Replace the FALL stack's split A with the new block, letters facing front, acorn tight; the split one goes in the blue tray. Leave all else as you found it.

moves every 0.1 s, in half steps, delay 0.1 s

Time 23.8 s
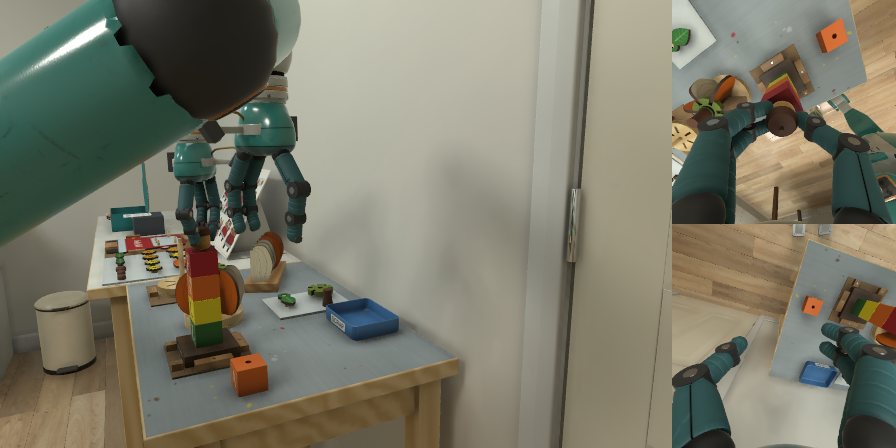C511 R479530397499600500431500573082t500450645i512549647m488549647e481488325 L446540441500600500497500400022t500520645i512481645m488480646e378492473

L501496499499382499500t500486495i500509497m500511497
L501498499499382499500t500485494i500511497m500512496
L500498500500382500500
L501498501500382500500
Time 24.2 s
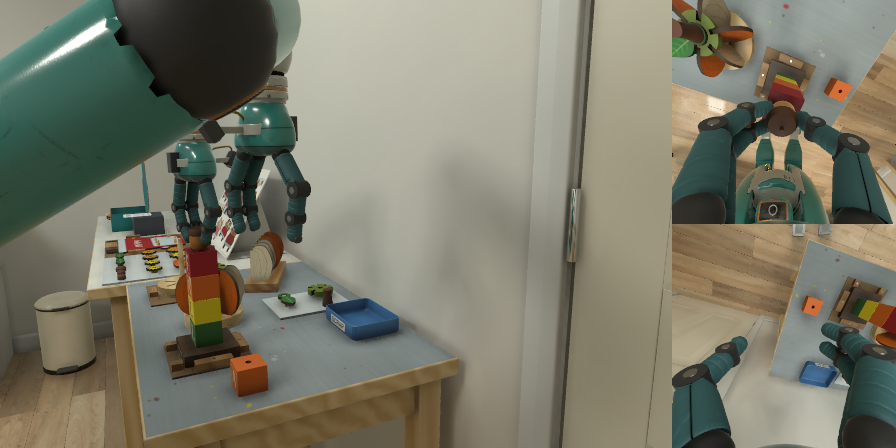C511 R479530397499600500431500573082t500450645i512549647m488549647e481488325 L446540441500600500582500442022t500520645i512481646m488480646e377487471

L501498501499384499500
L500498500499384499500e492476488
L499498501500382500500
L500498500500382500500
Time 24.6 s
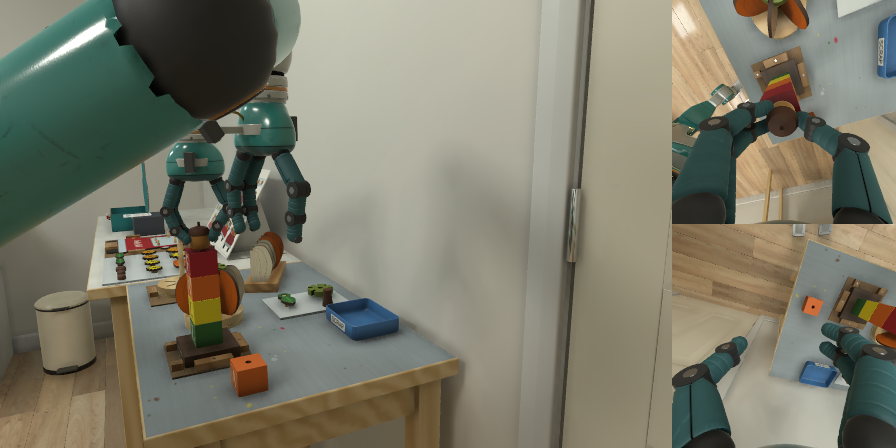C511 R479530397499600500431500573082t500450645i512549647m488549647e481488325 L446540441500600500599500514022t500520645i512481646m488480646e376484469

L500498500499382499500
L499498501499382499500e489472483
L497498503500384500500
L497498500500384500500
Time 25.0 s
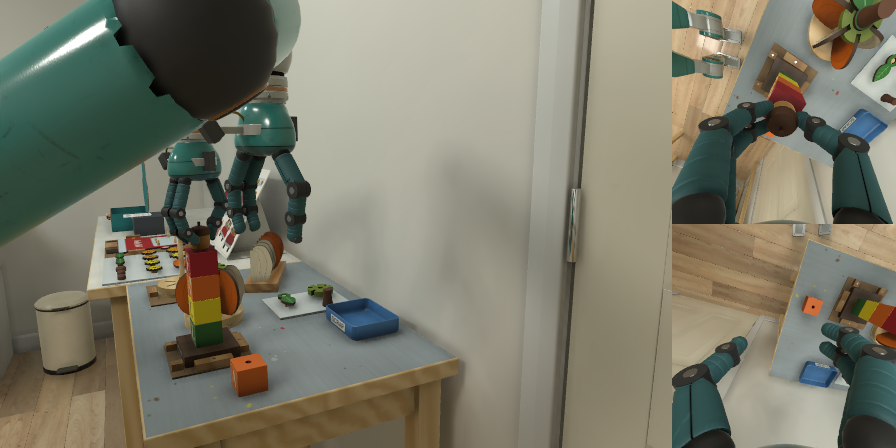C511 R479530397499600500431500573082t500450645i512549647m488549647e481488325 L446540442500600500552500585022t500520645i512481646m488480646e375479466

L499498499500382500500
L499498499500382500500
L499498499500382500500e494470470
L499498499500390500500
